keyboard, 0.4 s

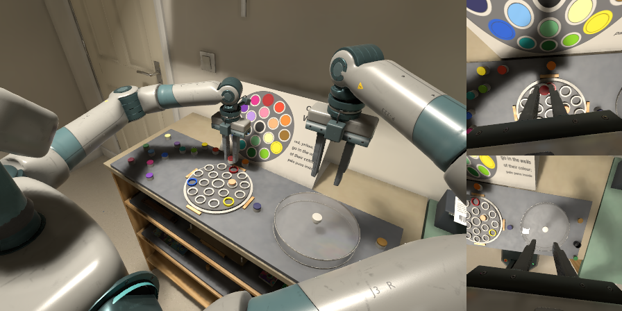R 219 416 466, 0 100 0, 81 0 -58, 44. L -15 584 755, 0 100 0, 86 1 -52, 25. Base. Camera 664, -1 61 80, 100 1 0

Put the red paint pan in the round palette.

L> d4 f7 s10 e1 x25
